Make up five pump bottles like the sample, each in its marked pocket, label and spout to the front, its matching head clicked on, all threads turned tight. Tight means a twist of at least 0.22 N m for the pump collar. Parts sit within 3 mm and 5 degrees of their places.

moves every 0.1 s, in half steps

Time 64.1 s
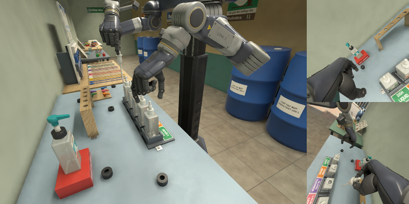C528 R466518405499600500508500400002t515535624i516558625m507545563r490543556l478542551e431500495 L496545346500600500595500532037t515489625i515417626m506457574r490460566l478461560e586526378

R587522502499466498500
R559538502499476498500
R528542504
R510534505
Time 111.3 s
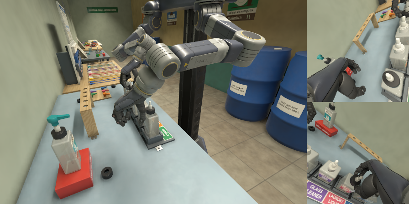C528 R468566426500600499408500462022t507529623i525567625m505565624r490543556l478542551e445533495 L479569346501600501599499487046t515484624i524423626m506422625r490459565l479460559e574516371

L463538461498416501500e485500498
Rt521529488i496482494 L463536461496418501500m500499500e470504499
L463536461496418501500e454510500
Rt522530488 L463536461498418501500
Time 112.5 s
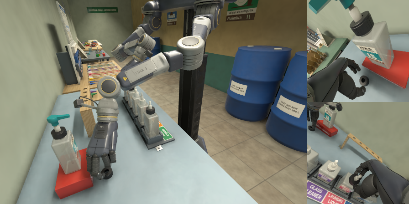C528 R467566426500600500408500462018t515530623i524569625m505558621r490543556l478542551e445533495 L458590322500600501511499599048t515484624i524422626m506421625r490460566l479461560e533519379

R503500501t515527488i496478492m500497499
Ri496477492m501500501
hold
hold
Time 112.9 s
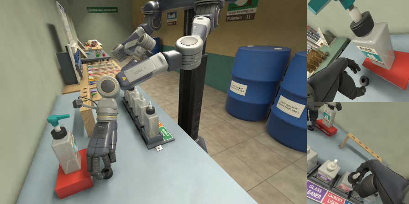C528 R467566427500600500407500463015t518532623i522569625m506556621r490543556l478542551e445533495 L458590322500600500510500599048t515484624i524422626m506421625r490460566l479461560e532519379

Rt511523490i499479493m500498499
R505500494500496500500t506514495i499487497m500499499
R504500492500484500500t500502500i500498500m500501500
R505500494500474500500t499499500i500501500m500503501
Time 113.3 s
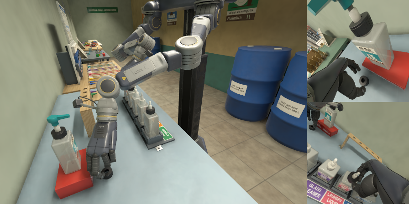C528 R467566427500600500408500460015t519532623i521570625m506554620r490543556l478542551e444533496 L458590323500600500510500599048t515484624i524422626m506421625r490460566l479461560e532519380

R505500496499470498500t500498500i500502500m500504501e482490524
R505500496499468498500t501497500i500503500m500505501
R504500499498466501500t500493500i500505500m500511502r500499501l500499501
R504500499498454501500t499490501i502507500m501518504r500500503
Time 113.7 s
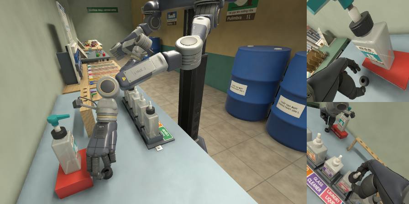C528 R467566426500600500421500439025t518527623i521575626m506560621r490543556l478541551e440531502 L458590322500600500510500599048t515484624i524422626m506421625r490460566l479461560e532519379

R504500499500430500500t498492501m501519504r500499504l500498505e467474563
R503498501500420500500i502500500m501513503r500499503l501499504
R501498502500430500500t498498500i501496500m500503501r500497504l501498504
R501498502497448499500t499506500i501494499m500493500r500498506l501499505e483476541
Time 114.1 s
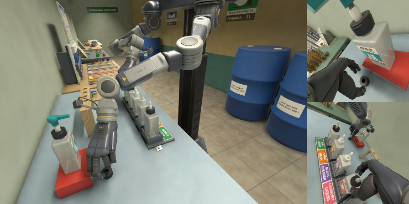C528 R468566425500600501461500408044t516520624i523578626m507578625r490541561l479539556e434526515 L459590322500600500510500599048t515484624i524422626m506421625r490460566l479461560e532519379

R501498502497470499500t499505500i500493500m500489500l500500504
Ri500495500m500495500
R501500502500500500500t500503500i500496500m500495500
R501500502500510500500t500498500i500495500m500499500
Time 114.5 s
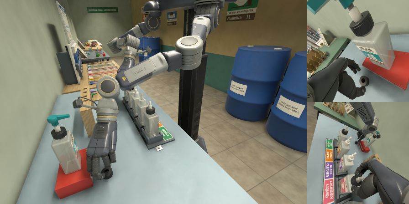C528 R468566426500600500474500404032t515524624i524571625m507570625r490540566l478539560e433523518 L458590322500600500510500599048t515484624i524422626m506421625r490460566l479461560e532519379

R501500502500520500500i500495500
R503500503500532500500i500495500
R503498501500546500500i500497500e515518462
R501498502500556500500t501510499i499496499m499495499r500500499l500500499
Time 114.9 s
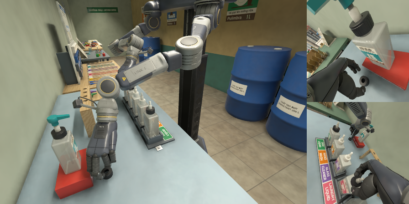C528 R468566426501600500452500412031t515521624i524565626m507569625r490540566l478539560e435527513 L458590322500600500510500599048t515484624i524422626m506421625r490460566l479461560e532519379

R501500502500560500500t502522495i499491497m499489496r500500497l501500497
R501500502500560500500t503531490i498486495m499484494e525516440
R501500502503560501500t505531489i498486495m499484493r500500497l501501497
R501500502503556501500t507531489i498486496m499482493r500500497l501500497
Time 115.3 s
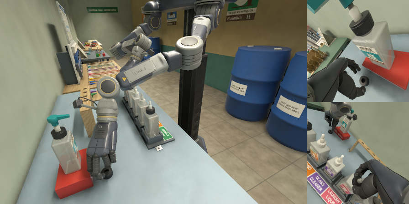C528 R468566426501600500419500442024t512526624i523561624m506568625r490540563l479539557e441531501 L458590322500600500510500599048t515484624i524422626m506421625r490460566l479461560e532519379

R501500504500546500500i498488496m499481492r500500497l500500498
R499500504500530500500t510530489i498490496r500500497l500500498
R499500504500514500500t512531489i498492497r500501497l500500498
hold
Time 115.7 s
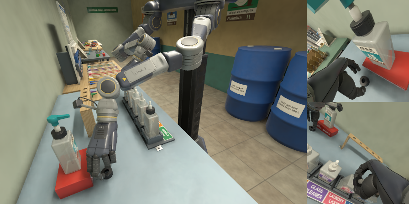C528 R468566425500600499407500462022t508526623i523558624m506568625r490540559l479540554e445533495 L459590322500600500510500599048t515484624i524422626m506421625r490460566l479461560e532519379

Rt515531488m499480492r500501498l500501498
hold
R499500504500498500500t510520495i499495498m500488496 L501500504t500498500i500501500
R499500504500486500500t501503500i500499500m500497500r500500501l500499501e487490512 L504508505t500493500i500504500m500503500r500500499l500500499
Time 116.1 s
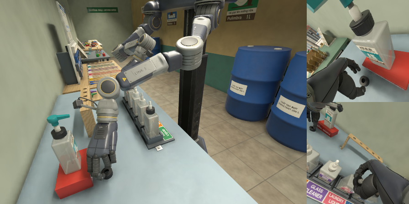C528 R468566425500600499408500460023t508526624i523559624m507569626r491541557l479541552e445533495 L459591322500600500510500599046t515483624i524422626m506421625r490460566l479461560e532519379

R499500504500474500500t499499500i500501500m500501500 L504518505t500498500i500501500m500501500r500499500
R499500504500472500500t499498500i500502500m499502500 L504526505t500501500m500501500
R499500504500476500500t500497500i500503500m499504500 L501528504t500496500i500506500m500505500r500500501l501500500
R501496502500482500500t501495499i500508500m500506499r500500501l501500501 L501524504t500496500i500506500m500505500
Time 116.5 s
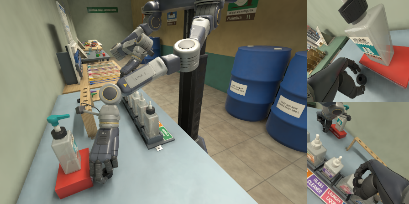C528 R468566426500600500417500444030t508522624i524562624m506572626r491541558l478539553e441531500 L459597323500600500510500599038t515480624i524427626m506426625r490460566l479461559e531521381

R501488502500488500500t504492500i500515501m500507500r500499504l501499502 L501514504t500496500i500506500m500505500
R503476501t505495500m500503500l500500505 L503506501t500496500i500506500m500504500
R495464504500498500500t505498501i500507501m500501500r500500504l500500504 L503502503i500506500m500504500
R478454509500496500500r499501503 L503500503t500496500i500506500m500504500
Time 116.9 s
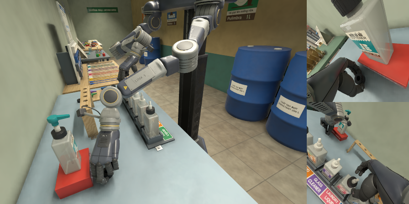C528 R466560426500600500420500440045t514517624i524576625m506576625r491540563l479539558e440529501 L459598323500600500510500599029t515476624i524433626m506431625r490460566l479461559e530522382

R453456519500492500500i500501500r499500503l500500502e472474538 Lt500501500i500501499m500504500
R423474530500488500500e467480577 Lm500505500
R403494538500484500500m500501500r500500502e474490606 Lt500496499i499504499m500501500
R392504544500480500500e486494615 Lt501488498i499507499m500502499r500500498l500500499
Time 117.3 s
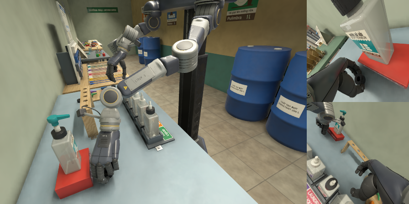C528 R452556431500600500425500433045t514517624i524577625m506577625r490540565l478539559e434525515 L459599322500600500510500599029t515478625i524434625m506434625r490460566l479461559e530522383

R388508543500480500500t501499500i500501500e495494613 L501496504t501484497i499508499m500503498r500500497l500500497
R388510543498480501500e504494599 L503494503t501486497m500504498r500500497l501500497
R388510543498480501500m500501500e508490586 L504488505500502500500i499508498m500505498r500500497
R388508543500480500500e509488568 L508480512500504500500r500500497l501499497
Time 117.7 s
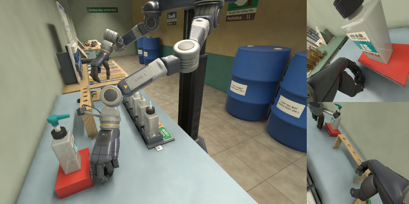C528 R424558441501600500438501422047t515516624i524577625m506578625r490540566l478539559e434524537 L459597323501600500511500599026t515475624i524435626m506433625r490460562l480461556e531522382

R391508540500482500500t500499500i500501500e508488552 L513468527500508500500r500500497
R399514538498484501500e507490536 L523456547500514500500
R406522535499484503500m500501500 L532446561500518500500t502485496i498509497m500506498r500500497l500500498e578492467
R410538534501484502500 L536438575500520500500t502484496i498510497m500507498e579488471
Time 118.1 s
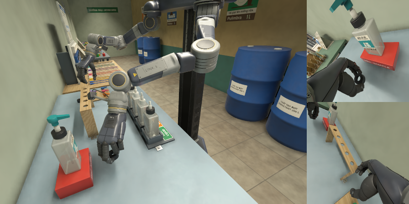C528 R402563449501600500448500414048t515515624i524578625m506578625r490540566l478539559e436521547 L464587334500600499522501598026t515475624i524435626m506433625r491460559l479460553e545521375

R412558534500484500500 L539432584502524499500t502483496i498511497r500499497l500499498e576488476
R418574532498484501500 L540430588502526499500l500499499e570488482
R422582531499486503500 L541430590502526499500e561484487
R427582529501486502500 L541430590502526499500r499499499l500499499e553482490
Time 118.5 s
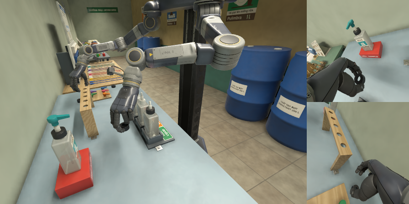C528 R383579456501600500458500409048t515515624i524578625m506579625r490540566l478539559e437525545 L472572353500600499540501592026t515475624i524435626m506433625r491459557l479459552e561518371

R433574527501488502500 L542430589502526499500e545478490
R450556520501490502500 L542430589501526497500e537474491
R468536512 L540430588501526497500r500498499e529474493
R487518506499496503500 L540438588502526499500e524480497
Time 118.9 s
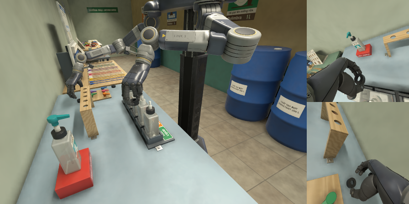C528 R373590459501600500464500407048t515515624i524578625m506579625r490540566l478539559e436527537 L481557372500600499557501582026t515475624i524435626m506433625r490457556l479458551e570513370

L538448582502524499500e520480496
L529464566502518499500
L520480544502512499500
L509494522502508499500
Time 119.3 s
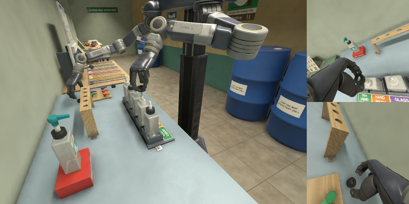C528 R373590459500600499464500407048t515515624i524578625m506579625r490540566l478539559e436528537 L486551385500600500566500575026t515475624i524435626m506433625r490457556l479458551e574511369

hold
hold
L503498501
hold
hold
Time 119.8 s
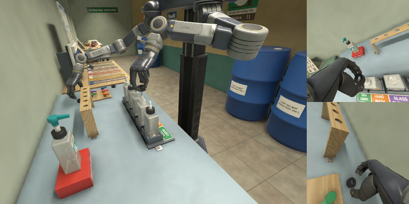C528 R373590459500600500464500407048t515515624i524578625m506579625r490540566l478539559e436528537 L486551385500600500567500574026t515475624i524435626m506433625r490457556l479458551e574511369

L502498499
hold
R502496499
hold
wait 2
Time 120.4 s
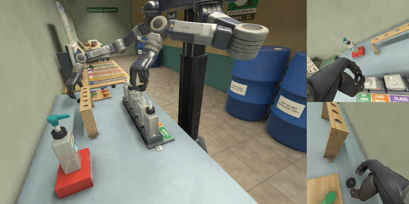C528 R373590459500600500464500407048t515515624i524578625m506579625r490540566l478539559e436528537 L486551385500600500567500574026t515475624i524435626m506433625r490457556l479458551e574511369

R503508501t500503500i500499500m500499500 L501506504
R500518500500502500500t500508499i500496500m500496499r500500498l501500499 L499512504
R500526500t500503500i500499500m500498500r500500499l501500500 L499524504t503482496
R500528500t500507499i500496500m500496499r500500498l500500499 L501534502
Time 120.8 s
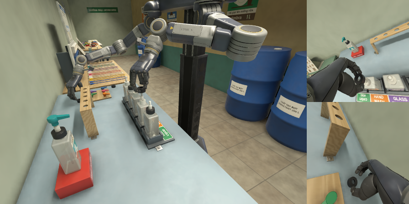C528 R373593459500600500464500407041t515520624i524576625m506577625r490540565l479539559e437529535 L486553385500600500567500574026t515475624i524435626m506433625r490457556l479458551e574513370

R503526501t500503500i500495500m500496500r500500501l500500501 L503538501e504514505
R504518501m500496500 L504536501e504510505
R503510501t500502501i500495500m500496501 L504528501
R502504499t500502500i500496500m500496500 L503520501
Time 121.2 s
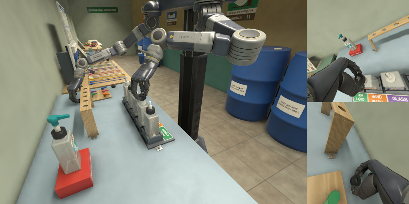C528 R373598459500600500464500407033t515524624i524570625m506572625r490540566l479539559e437531534 L486561385500600500567500574026t515475625i524435626m506433625r490457556l479458551e575515371

Rt500503500i500495500m500496500 L501512502
Rt500499500i500495500m500495500 L500508500500504500500
Ri500501500 L503504501500522500500
Rt500506499i500498499m500499499 L503500501500546500500
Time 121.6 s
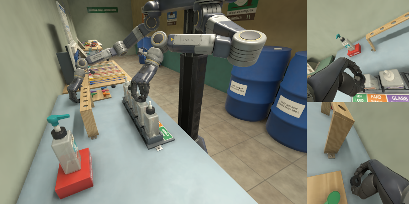C528 R373598459500600499464500407030t515523625i524567626m506567625r490540566l479539560e437531533 L486563385500600500572500570026t516475625i524435626m506433625r490457556l479458551e578516371

Rt501515497i499496499m500498499r500500497l500500498 L505500503500572500500e556452497
Rt501513497i499495499l501500497 L505502503500590500500e550424493
R503496501m500496499r500500497 L505500503500588500500
R501494502i499493498m500495498r500500497l501501497 L504500501502576499500
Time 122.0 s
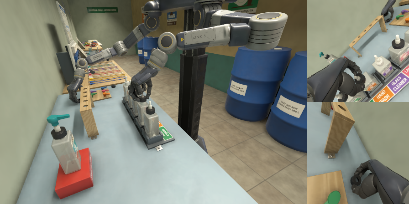C528 R373598459500600500464500407027t515526624i524568625m506569625r490540563l479539557e437531534 L486563386501600499598499518026t516475625i524435626m506434625r490457556l479458551e587502370

R504490501500496500500r500500497 L503502501502570499500t500483495i498512496m500506498
R512484498500490500500r500500497l500500498 L502500499501568502500
R520478498500484500500r500500497l500500498 L503500501501570502500
R537468497500472500500 L505500503502574499500e471522494
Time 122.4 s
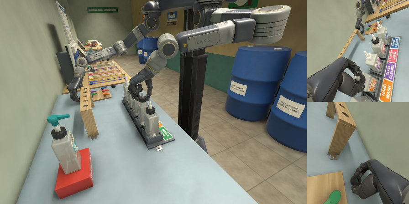C528 R375596459500600500470500405027t515526624i524567625m506568625r490540560l479540554e437530535 L486564385500600499594499467026t516475625i524435625m506434625r490457556l479458551e587501370

R555456494500458500500r500501497l500501498 L505500503502582499500
R568448491500446500500t501511498l500501498 L503500501500588500500e434520489
R582440487500434500500t501513497m500495498 L502500499500600500500
R592434486500424500500t502515496i499492498m500494498r500501499l500501499e484472497 L502500499500608500500e396500488
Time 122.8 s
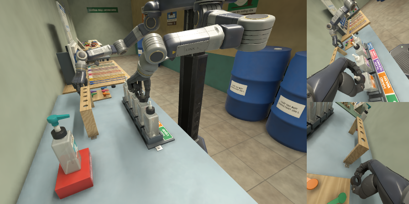C528 R389585457499600500509500400027t515526624i524567625m506568625r490541557l478541552e437529538 L487564385500600500554500416026t515475624i524435625m506434625r490457556l479458551e574505368

R595434487499420498500t502516496m500493498e479468488 L502500499500612500500
R596438487501420497500r499502499e480472477 L502500499498606501500
R598444486501420497500e482476468 L502500499500586500500
R598448486499420498500e482474462 L502500499499560498500t501488497i499507498m500503499
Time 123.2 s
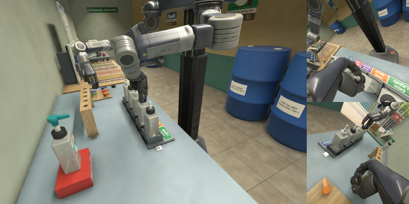C528 R409572454499600500563500422027t515526624i524567625m506568625r490543556l478542551e433523535 L487564385500600501482501402026t515475624i524435625m506434625r490457556l479458551e553503368

R598454486499422498500e482474455 L503498501497534499500t500497500i500502500m500501500
R598454486502422499500e483474447 L504498501498508501500t500501500i500499500m500499500
R598454486502420499500e485474440 L504500501500476500500t500502500i500498500m500498500
R598456484499420498500e488474435 L503500501500446500500t500503500i500497500m500496500
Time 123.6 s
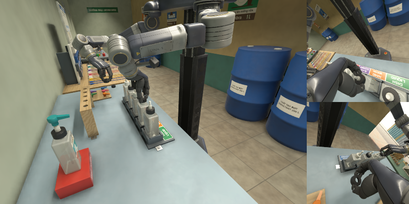C528 R430562451499600500596500471027t515526624i524567625m506568625r490543556l478542551e430517526 L487564385500600500475500403030t515478625i524433626m506432625r490457556l479458551e551502368

R598456484499422498500e491470430 L501500502498416501500t500505500i500493500m500494500r500501501l500500501
R596456485502422499500e488446428 L501500502498396501500i500493500r500502504l500501503
R593462488502426499500e488424428 L503498501500390500500t500502500m500497500l501503504
R581470490500434500500e495424430 L501498502501388502500r500501506l500502505
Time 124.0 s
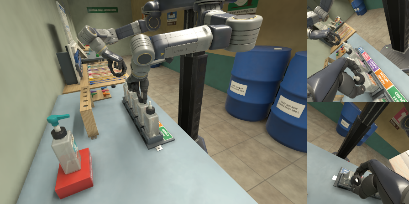C528 R450553448500600500596500528027t515526624i524567625m506568625r490543556l478542551e427506512 L487564385501600500544499410041t515482625i524426626m506426625r490459559l479460553e570504367

R559480494499452498500e501438443 L499498503499388503500t500499500m500499500l500501503
R537490497499470498500e503460463 L499498503499396503500r500500504l500500502e565454507
R515496502 L499498503501416502500l501500502
L499498504501432502500r500500502e515440500
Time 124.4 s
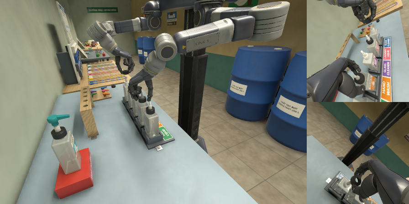C528 R459550446500600500586500552027t515526624i524567625m506568625r490543556l478542551e428497504 L487564385501600500593499464040t515481625i524426626m506425625r490459564l479461557e585496369

R499500503 L499498504498440501500l500500502e501450497
Re501504497 L501498504500440500500r500501501e503492501
R503498501500500500500 L501498504501440502500r500501501l500500501e508550506
L501500504500434500500e508604512
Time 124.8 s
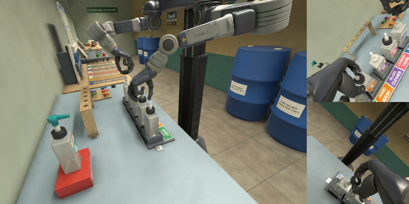C528 R459550446500600500586500551027t515526624i524567625m506568625r490543556l478542551e428497504 L486564385501600501600499508040t515481625i524426626m506425625r490460566l478461559e587495369

L500500500498418501500e484620515
L499496498498410501500
L497496499498422501500
L500498500497442499500t500494500i500506500m500505500
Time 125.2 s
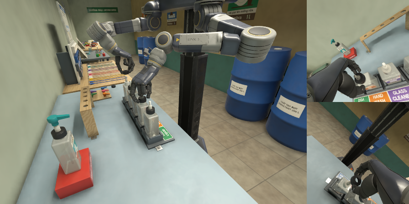C528 R459550446500600500586500551027t515526624i524567625m506568625r490543556l478542551e428498504 L486564385499600501578500563040t515481625i524426626m506425625r490460566l479461559e581515372

L501500502497466499500
L503500501499484498500t500494500i500506500m500505500
L503500501t500497499i500503499m500501499
Lt500491498i499505499m500503499r500499498l500500499
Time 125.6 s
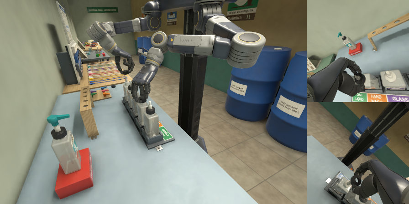C528 R459550446500600500586500551027t515526624i524567625m506568625r490543556l478542551e428498504 L486564385500600500566500575029t515476625i524431626m506431625r490460566l479461559e576517372

R501500502 Lt501489497i499506498m500505498r500500497l501500497
Lt501488498i499507499r500500497
Lt501490498r500500497l501499497
Lr500500497
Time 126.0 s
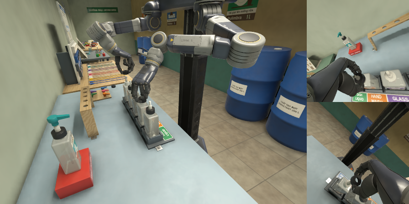C528 R459550446500600500586500551027t515526624i524567625m506568625r490543556l478542551e428498504 L486564385500600500566500575027t515474624i524432626m506432624r490460562l479461556e576517372

R501500504 L501500504t501491498i499506498m500504499r500500497l500500498
Lt501493499i499505499m500503500r500500497l500500498
Lt501494499i499504499m500502500l500500498
Lr500499498l500499498
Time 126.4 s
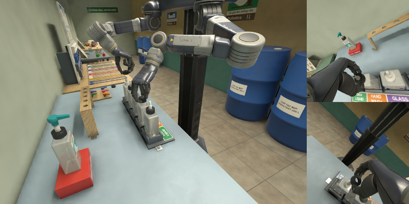C528 R459551446500600500586500551027t515526624i524567625m506568625r490543556l478542551e428498504 L486564385500600500566500575027t515474624i524432626m506432625r491460559l479460553e576517372

Lt501495499i499503499m500501499
Lt501496499r499498500l500499500
R499504503 L501500502500516500500t500497499m500501500r499499501l500500501
R496510501e501498497 L501500502500540500500t500495499e537474497
R499520503 L503500501500566500500t500492498i500505499m500503499
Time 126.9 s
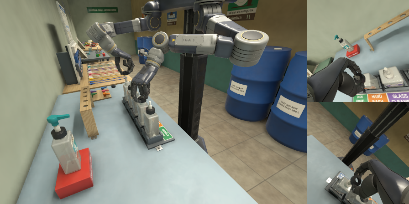C528 R458552446501600500586500551027t515526624i524567625m506568625r490543556l478542551e428498504 L486564385501600500576499565028t516475624i523432625m506431625r490458559l478459553e579515371

R501528502 L503500501500588500500t501489498i500506499m500504499r500499499l500499499e555434495
R501534502 L503500501500590500500t501488497i499507498m500505498r500499498e537418491
R501532502 L502500499503578501500t500487497i499508498m500506498l500499498
R501530502 L500500500503570501500t500488497r500499498
